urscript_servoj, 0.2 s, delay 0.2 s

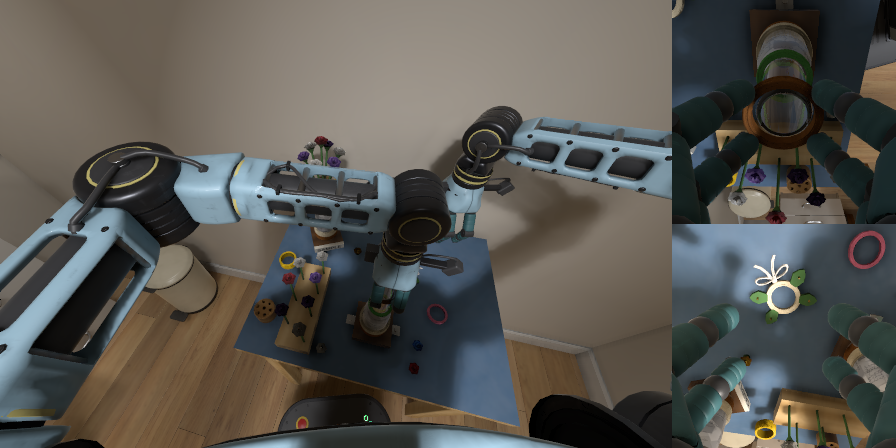R joints 114 60 -118 109 -81 79 48, 453 -269 222, -1 0 -100, -100 5 1, 50, tips 19 -33 131, 19 33 131, -19 33 131, -19 -33 131. L joints 93 -4 -92 97 92 -87 83, 317 -115 219, 0 0 -100, -95 30 0, 31, tips 19 23 131, 19 -24 131, -19 -24 131, -19 23 131. Torso joints 755. Base. Camera 130 -8 650, 63 -5 -78, -7 -100 0
servoj([1.9900, 1.0488, -2.0675, 1.9043, -1.4137, 1.3857, 0.8375]) # right
rq_move(142) # right
set_thumb([0.019, -0.033, 0.131]) # right
set_index([0.019, 0.033, 0.131]) # right
set_middle([-0.019, 0.033, 0.131]) # right
set_ring([-0.019, -0.033, 0.131]) # right
servoj([1.6145, -0.0633, -1.6132, 1.6930, 1.6037, -1.5205, 1.4489]) # left
rq_move(183) # left
set_thumb([0.019, 0.023, 0.131]) # left
set_index([0.019, -0.024, 0.131]) # left
set_middle([-0.019, -0.024, 0.131]) # left
set_ring([-0.019, 0.023, 0.131]) # left
set_torso([0.755])
set_base([0.000, 0.000, 0.0000])

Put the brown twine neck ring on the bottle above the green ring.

servoj([1.9978, 1.0500, -2.0630, 1.9040, -1.4070, 1.3957, 0.8356]) # right
rq_move(139) # right
set_thumb([0.019, -0.034, 0.131]) # right
set_index([0.019, 0.034, 0.131]) # right
set_middle([-0.019, 0.034, 0.131]) # right
set_ring([-0.019, -0.034, 0.131]) # right
servoj([1.5676, -0.0719, -1.7045, 1.6821, 1.5485, -1.4382, 1.4501]) # left
rq_move(217) # left
set_thumb([0.019, 0.013, 0.128]) # left
set_index([0.019, -0.008, 0.126]) # left
set_middle([-0.019, -0.009, 0.127]) # left
set_ring([-0.019, 0.007, 0.126]) # left
set_torso([0.751])
set_base([0.000, 0.000, -0.0001])
